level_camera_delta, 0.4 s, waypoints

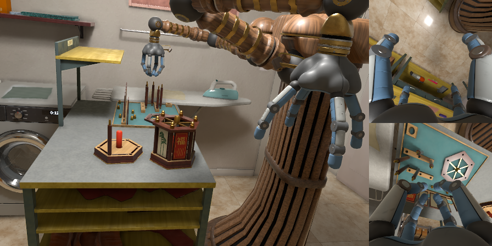R -166 293 1693, 0 100 -1, -25 -1 -97, 28, tips 0 -24 179, 24 0 179, 0 24 179, -24 0 179. L 297 203 571, 0 100 0, -2 0 100, 195, tips 0 110 179, 110 0 179, 0 -110 179, -110 0 179. Base. Camera 544, 3 33 94, 99 -10 0

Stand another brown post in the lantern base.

R472536558501504500499t500500500i500500500m500499499r500500500 L500500500500500499500 B500500500
